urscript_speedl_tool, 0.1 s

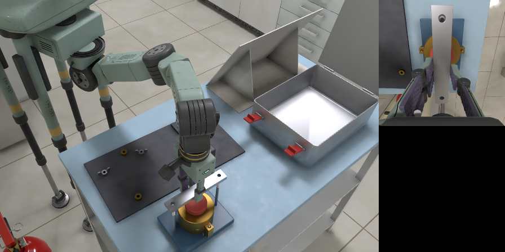R 17 697 459, 0 100 0, 58 0 -81, 28. Base. Camera 862, 1 72 69, 100 -1 0

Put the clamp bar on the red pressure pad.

speedl(in_tool([0.002, 0.005, 0.017, 0.00, 0.00, 0.00]), a=5)
rq_move(220)
set_base([0.000, 0.000, 0.00])
